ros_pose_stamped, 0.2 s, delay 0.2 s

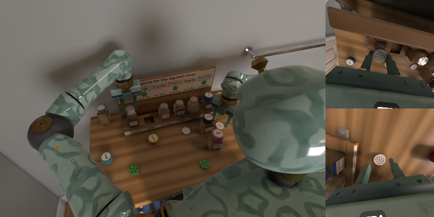R 473 -178 40, 1 1 -100, -87 -49 -1, 53. L 585 208 133, 1 0 -100, -1 -100 0, 36. Base. Camera 60 209 609, 70 -19 -69, -28 -96 -2
right_pose: {position: {x: 0.4730, y: -0.1777, z: 0.0397}, orientation: {x: -0.864, y: 0.504, z: -0.001, w: 0.004}}
right_gripper: {position: 0.0529}
left_pose: {position: {x: 0.5847, y: 0.2084, z: 0.1328}, orientation: {x: -1.000, y: 0.003, z: -0.004, w: 0.001}}
left_gripper: {position: 0.0363}
base: {forward: 0.0000, left: 0.0000, turn_left: 0.000}

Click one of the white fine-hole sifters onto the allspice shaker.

right_pose: {position: {x: 0.4732, y: -0.1775, z: 0.0395}, orientation: {x: -0.864, y: 0.504, z: -0.001, w: 0.004}}
left_pose: {position: {x: 0.5858, y: 0.2074, z: 0.1092}, orientation: {x: -1.000, y: -0.001, z: -0.003, w: 0.001}}
left_gripper: {position: 0.0246}
base: {forward: 0.0001, left: 0.0000, turn_left: 0.000}
